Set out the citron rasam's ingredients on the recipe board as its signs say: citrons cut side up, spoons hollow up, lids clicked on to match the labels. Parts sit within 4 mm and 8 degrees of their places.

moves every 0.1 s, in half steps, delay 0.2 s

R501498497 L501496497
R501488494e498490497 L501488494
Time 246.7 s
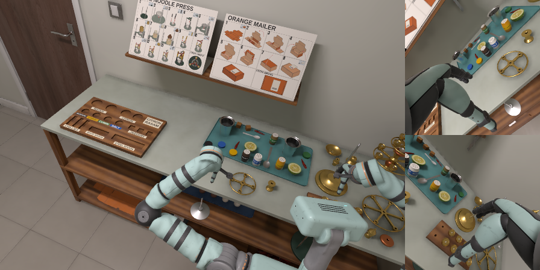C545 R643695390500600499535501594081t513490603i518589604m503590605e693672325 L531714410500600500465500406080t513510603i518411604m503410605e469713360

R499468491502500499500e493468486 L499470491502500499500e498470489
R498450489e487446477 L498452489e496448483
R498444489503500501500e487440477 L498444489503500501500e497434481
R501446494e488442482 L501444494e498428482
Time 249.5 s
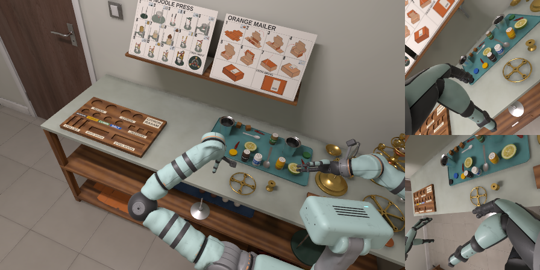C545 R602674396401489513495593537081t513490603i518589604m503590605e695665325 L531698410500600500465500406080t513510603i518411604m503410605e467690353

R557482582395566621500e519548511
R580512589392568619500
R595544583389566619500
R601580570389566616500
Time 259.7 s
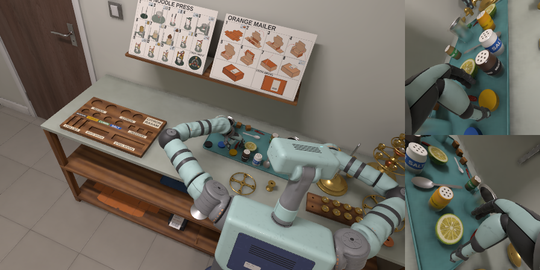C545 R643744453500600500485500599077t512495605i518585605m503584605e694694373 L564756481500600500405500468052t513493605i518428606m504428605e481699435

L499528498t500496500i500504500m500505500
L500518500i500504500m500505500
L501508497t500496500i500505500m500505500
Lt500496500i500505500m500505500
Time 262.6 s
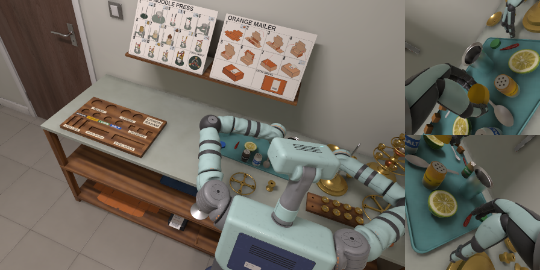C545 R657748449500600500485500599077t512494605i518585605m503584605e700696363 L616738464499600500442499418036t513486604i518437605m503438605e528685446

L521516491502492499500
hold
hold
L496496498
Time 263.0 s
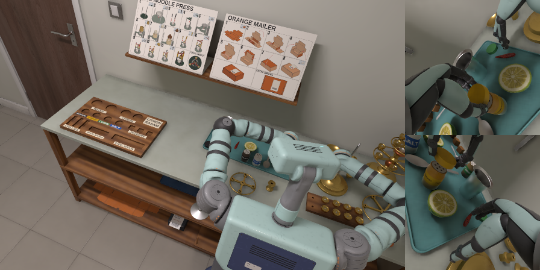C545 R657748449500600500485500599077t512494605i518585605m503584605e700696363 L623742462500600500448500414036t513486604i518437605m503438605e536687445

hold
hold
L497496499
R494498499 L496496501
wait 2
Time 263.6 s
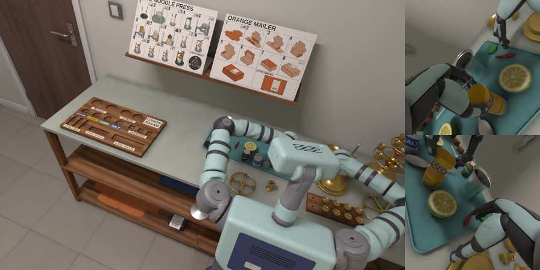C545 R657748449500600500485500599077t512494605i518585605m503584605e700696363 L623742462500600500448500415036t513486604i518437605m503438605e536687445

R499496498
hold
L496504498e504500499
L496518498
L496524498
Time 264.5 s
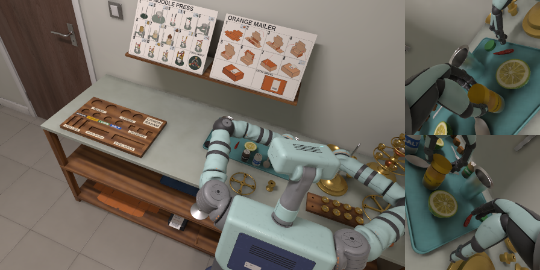C545 R657748449500600500485500599077t512494605i518585605m503584605e700696364 L622747462500600500448500415036t513486604i518437605m503438605e536689446

hold
hold
hold
Lt501493499i499505499m500503499
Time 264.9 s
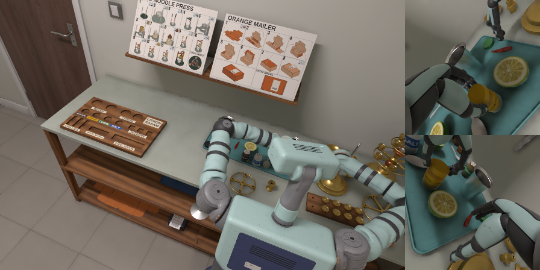C545 R657748449500600500485500599077t512494605i518585605m503584605e700696364 L622749462500600500448500415036t513486604i518437605m503438605e536690446

L499498498500498500500t501500500i500501500m500501500
Lt500501500i500499500m500499500
Lt500501500i500498500m500498500
L496496498500502500500t500501500i500497500m500497500
Lt500502500i500497500m500497500
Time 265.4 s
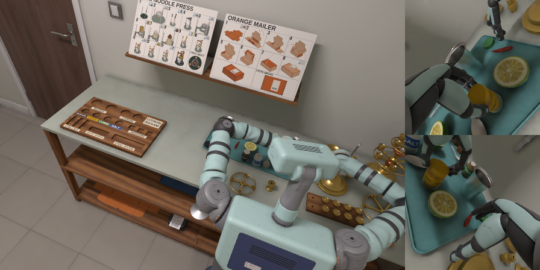C545 R657748449500600500485500599077t512494605i518585605m503584605e700696364 L622749462500600500449500414040t513488604i518435605m503436605e537690446

Lt499507500i500492500m500491500
L499500498t499506500
L499512498
L499524498t500495500i499504500m500505500
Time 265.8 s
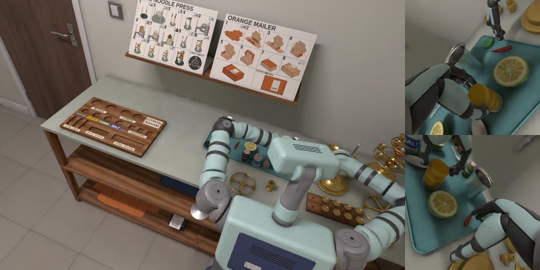C545 R657748449500600500485500599077t512494605i518585605m503584605e700696364 L622750462500600500448500415051t513493604i518429605m503429606e536690446

L499530498m500505500
L499528498m500505500
L499514498499500498500t500495500i500505500m500505500
L497502499t500496500i500505500m500506500
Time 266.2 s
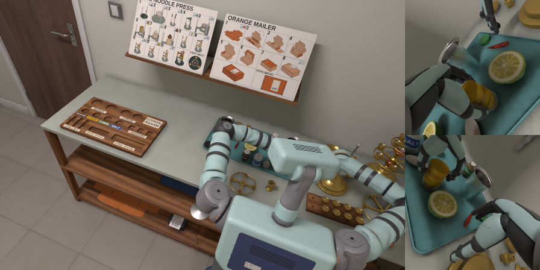C545 R657748449500600500485500599077t512494605i518585605m503584605e700696364 L622757462500600500448500415044t513489604i517432605m503433606e537694446

Lt500496500i500505500
Lt500496500i500505500m500506500
Lt500496500i500505500m500506500
Lt500499500i500501500m500501500
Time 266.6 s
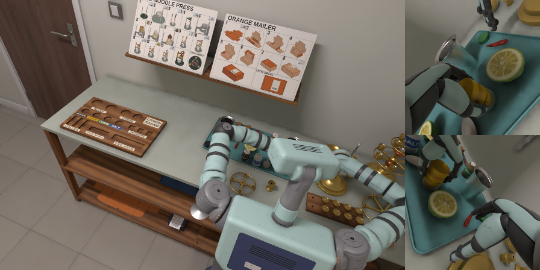C545 R657748449500600500485500599077t512494605i518585605m503584605e700696364 L622757462500600500448500415036t513486605i517437605m503438606e537695446

Lt500493499i500504499m500502499
Lt501486497i500507498m500503498
Lt501482496i500510498m500505498
hold
L498496497t501483497i500511498m501507498
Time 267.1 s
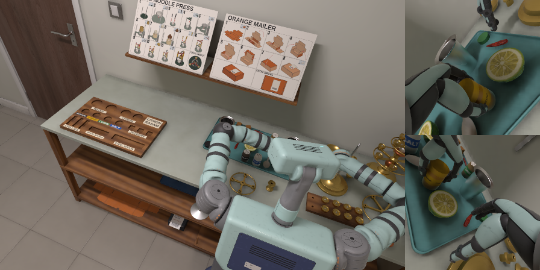C545 R657748449500600500485500599077t512494605i518585605m503584605e700696364 L622757462500600500448500415033t513485604i518439605m503439605e537695446

hold
R494496499 L499492498
R480496506 L499476498
R463496513 L496454498
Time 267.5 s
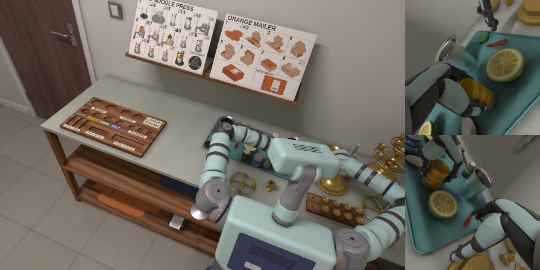C545 R656748449500600500485500599077t512494605i518585605m503584605e700696364 L622757462500600500448500415032t513484605i518439605m504439605e537694446

R443496518502500499500 L487430502
R429496523 L475414502
R435496521 L451420506
R453496516 L427436512501500502500
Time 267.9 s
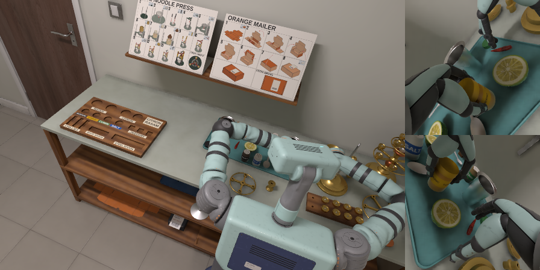C545 R647748453500600500485500599078t512494605i518585605m503584605e695696372 L621745462500600500448500414032t513484605i519439605m504439605e533687446

R474496508 L412458515
R490498499501500502500 L406478517
L401490517
L404494515
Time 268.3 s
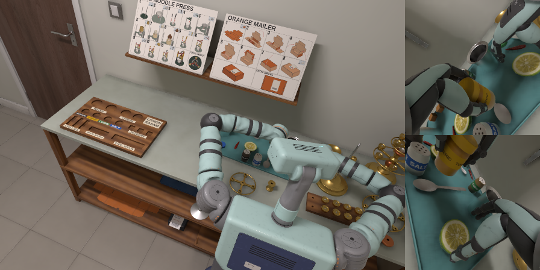C545 R639748456500600500485500599078t512494605i518585605m503584605e692697377 L605734465500600500448501415032t513484605i519439605m504439605e515682444

L421494514e433500482
L442496510t502483496e453494483
L469496504e477498491
Le497502499
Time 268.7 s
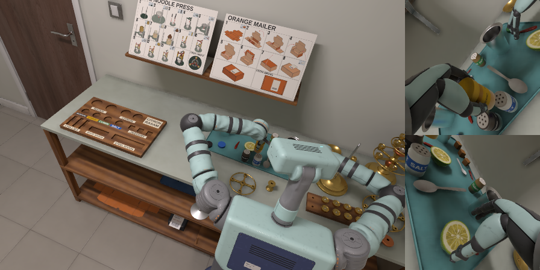C545 R638748456500600500485500599078t512494605i518585605m503584605e692697376 L585733469500600500448500415032t513484605i519439605m504439605e498681440

hold
R502496499
hold
hold
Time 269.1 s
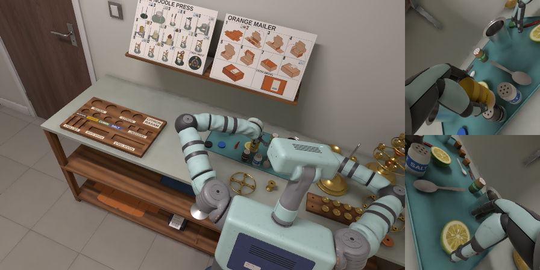C545 R639748456500600500485500599078t512494605i518585605m503584605e692697376 L584733469500600500448500415032t513484605i519439605m504439605e497681440

hold
R501496497
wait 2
R499512496
R499530496
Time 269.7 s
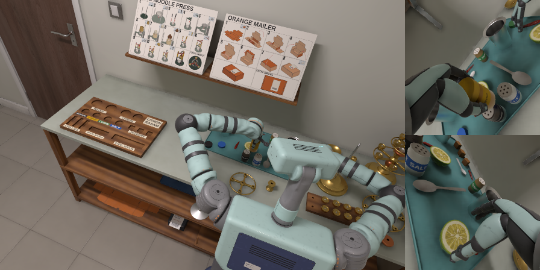C545 R639748456500600500485500599078t512494605i518585605m503584605e692697376 L584733469500600500448500415032t513484605i519439605m504439605e497681440

R498538497499500498500
R499538498t500503500i500497500m500497500
R499530498t500505500i500495500m500495500 Lt503483496i498511497
R499520498
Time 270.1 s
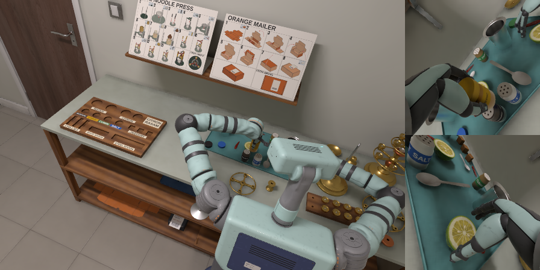C545 R639757455500600500485500599074t513496605i518583606m503583605e692701377 L584733469500600500448500415032t513484605i518439605m504439605e497681440

R499508498t500504500i500496500m500495500
Rt500504500i500496500m500495500
R499498496t500504500i500496500m500495500
Rt500504500i500496500m500495500
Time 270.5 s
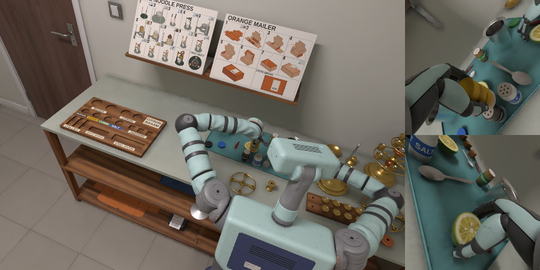C545 R639759455500600500485500599063t513501605i518577606m504577605e691703377 L584733469500600500448500415032t515484605i517439605m504440605e497681440

Rt500504500i500496500m500495500
Rt500504500i500496500m500495500 Lt500483496i500511498
Rt500499500i500501500m500495500
R499496498t500502500i500499500m500499500
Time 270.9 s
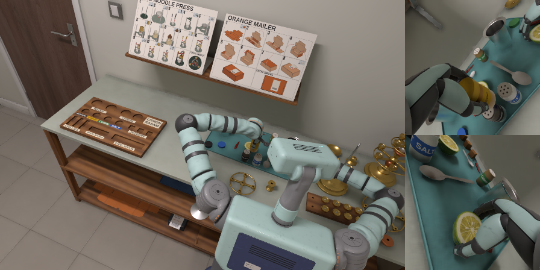C545 R639759455500600500485500599057t513504605i518574605m504572605e692703377 L584733469500600500448500415032t515484605i517439605m504440605e497681440

Rt500507500i500496500m500499500
Rt500513500i500493500m500498499
Rt500513500i500493500m500496499
Rt501513500i500491500m500494499 Lt499483496
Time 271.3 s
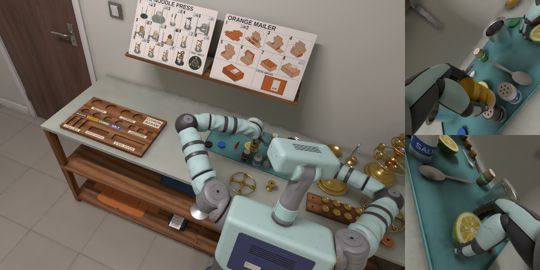C545 R639759455500600500485500599055t513505604i518573605m504572605e692703377 L584733469500600500448500415032t515484605i517439605m504440605e497681440

R499494498
R499480498
R499460498
R494440502e493464507
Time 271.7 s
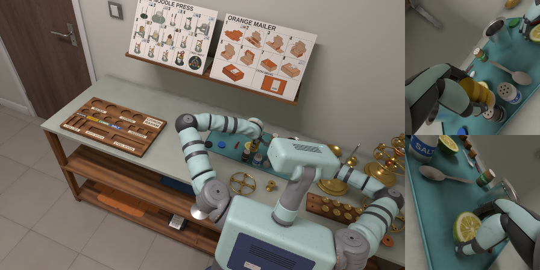C545 R639758455500600500485500599052t513507605i518572605m504571605e692703377 L584733469500600500448500415032t513484604i517439605m504439605e497681440

R487424506
R481416508
R479418509
R482434509501500502500
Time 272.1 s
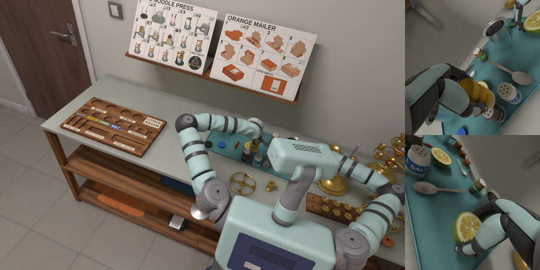C545 R636743457500600500485500599052t513507605i518572605m504571605e690693378 L584733469500600500448500415032t513484604i517439605m504439605e497681440

R487452506
R494472502
hold
hold
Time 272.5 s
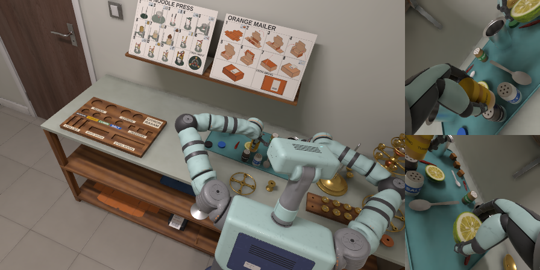C545 R634733459500600500485500599052t513507605i518572605m504571605e687688380 L584733469500600500448500415032t513484604i517439605m504439605e497681440

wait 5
B500501500
B500505500
B499511500
B499517500
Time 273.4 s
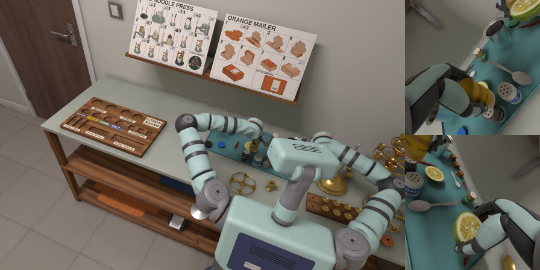C545 R633733459499600500485500599052t513507605i518572605m504571605e687689380 L584733469500600500448500415032t513484604i517439605m504439605e497681440

B498522500
B498527500
B498532501
B497537501
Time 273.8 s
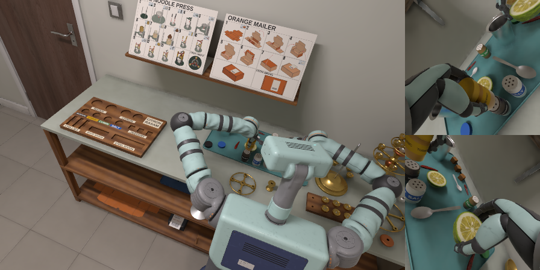C545 R624733462499600500485500599052t513507605i518572605m504571605e678689383 L574733472500600500448500415032t513484604i517439605m504439605e488681443

B497542500
B497547500
B496551501
B496554501
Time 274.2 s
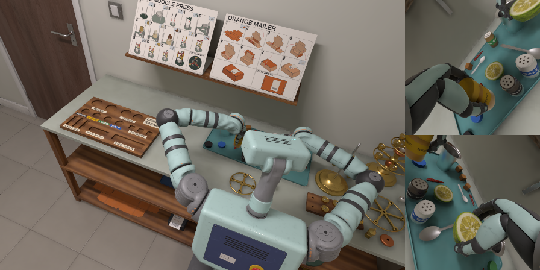C545 R609733466499600500485500599052t513507605i518572605m504571605e660688388 L560733476500600500448500414032t513484604i517439605m504439605e470681448

R496496498 B496558501
B496562500
B495564500
B495566501
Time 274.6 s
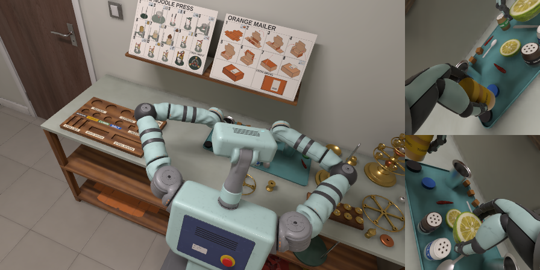C545 R585733474499600500485500599052t513507605i518572605m504571605e636689396 L535733484500600500448500414032t513484604i517439605m504439605e445681455

B495569501
B495571501
B495572501
B495572501
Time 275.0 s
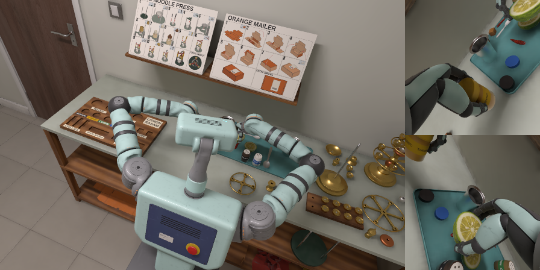C545 R556733483499600500484500599052t513507605i518572605m504571605e606689405 L506733493500600500449500414032t513484604i517439605m504439605e416681464

B495573501
B495572501
B495572500
Lt501483496m500506499 B494571500
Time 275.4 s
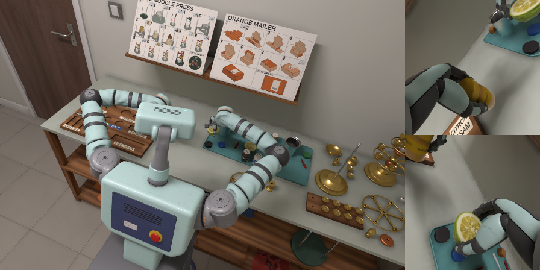C545 R524733492500600500484500599052t513507605i518572605m504571605e575689415 L475733502500600500449500414032t513484604i517439605m504439605e385681473

B494570501
B495568501
B496566501
B496563501
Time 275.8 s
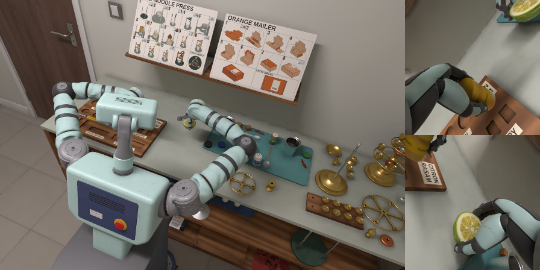C545 R490733502500600500484500599052t513507605i518572605m504571605e545689424 L441733512500600500449500414032t513484604i517439605m503439606e355681482

B496560500
B496556500
B496553501
B496549501
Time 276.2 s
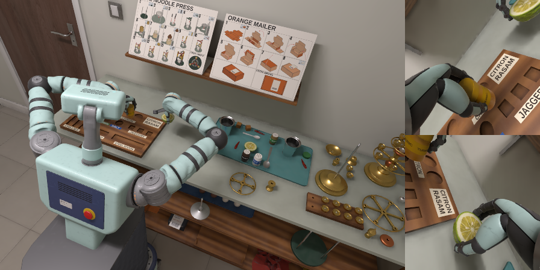C545 R467733510500600500484500599052t513507605i518572605m504571605e520689432 L418733519500600500449500414032t513484604i517439605m503439606e329681490

B497544500
B497540500
B497535501
B498530500
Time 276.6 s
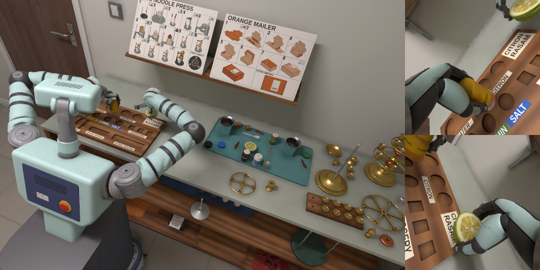C545 R445733516500600500484500599052t513507605i518572605m504571605e500689438 L395733526500600500449500414032t513484604i517439605m503439606e309681495

B498525500
B498520500
B499514500
B500508500
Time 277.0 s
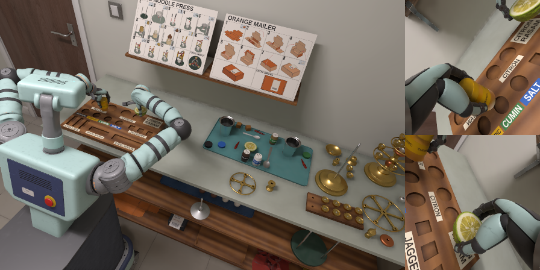C545 R435733519500600500484500599052t513507605i518572605m504571605e489689441 L385733529500600500449500414032t513484604i517439605m503439606e298681498

hold
hold
hold
L498496497
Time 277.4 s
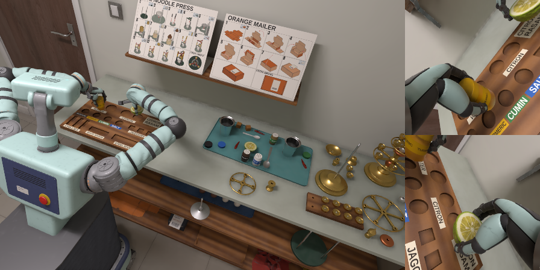C545 R432733520500600500484500599052t513507605i518572605m504571605e487689442 L382733530500600500449500414032t513484604i517439605m503439606e296681499

hold
hold
hold
hold
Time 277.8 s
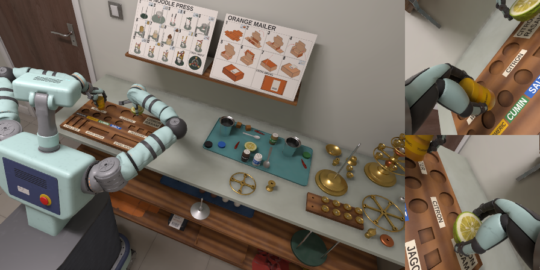C545 R432733520500600500484500599052t513507605i518572605m504571605e487689442 L382733529500600500449500414032t513484604i517439605m503439606e296681499

L488508503
L474522512
L460536519500502500500
L452544525
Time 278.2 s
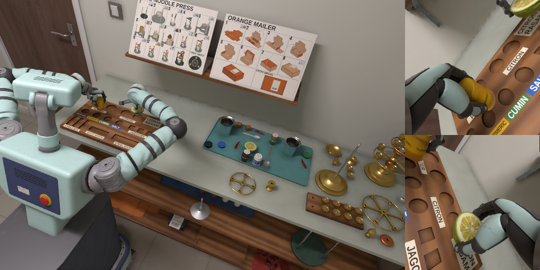C545 R432733520500600500484500599052t513507605i518572605m504571605e487689442 L378737532500600500449500414032t513484604i517439605m503439606e294683498

L457538521
L468526514
L483512507
hold
